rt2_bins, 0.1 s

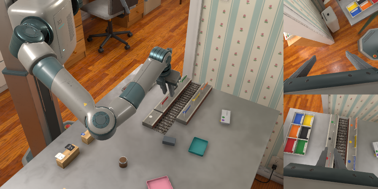R 613 -81 68, 14 36 -92, 93 -37 0, 26. L 361 486 236, 38 1 -92, -62 -74 -27, 128. Base. Camera 670 -1129 900, -13 77 -63, 99 17 0

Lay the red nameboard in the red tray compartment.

0 128 129 128 128 128 128 203 128 128 128 128 128 128 0 128 128 128
